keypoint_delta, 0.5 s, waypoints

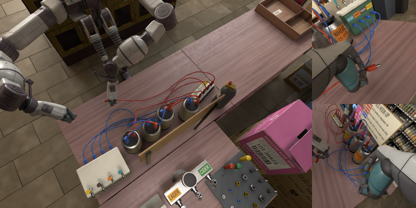R -417 856 292, 0 100 0, 98 0 -21, 11, tips 24 36 133, 26 80 135, 9 55 93. L -258 1125 513, -13 99 -4, -24 1 97, 0, tips 25 -48 133, 28 -65 135, 9 -56 79. Base. Camera 1184, 4 91 40, 100 -4 0

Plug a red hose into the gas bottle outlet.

R500500500504501499495501501t500500500i500500500m500500500 L502491500499499505502499496t502482490i504518489m500500500 B500500500
